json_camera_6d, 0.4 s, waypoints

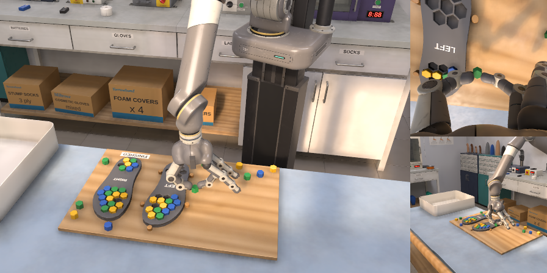R -27 149 1205, 6 82 57, 100 -8 1, 12, tips 0 -21 158, 30 120 161, 0 14 160, -30 117 163. Base. Camera 862, 1 -83 -56
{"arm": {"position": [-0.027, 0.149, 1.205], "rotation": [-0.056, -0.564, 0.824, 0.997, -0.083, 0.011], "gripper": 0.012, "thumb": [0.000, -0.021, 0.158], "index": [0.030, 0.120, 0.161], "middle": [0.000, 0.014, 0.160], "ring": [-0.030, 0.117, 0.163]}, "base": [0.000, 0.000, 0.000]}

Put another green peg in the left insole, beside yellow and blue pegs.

{"arm": {"position": [-0.102, 0.153, 1.199], "rotation": [0.118, -0.552, 0.826, 0.992, 0.036, -0.117], "gripper": 0.000, "thumb": [0.000, -0.019, 0.157], "index": [0.030, 0.120, 0.161], "middle": [0.000, 0.012, 0.159], "ring": [-0.030, 0.116, 0.164]}, "base": [0.000, 0.000, 0.000]}
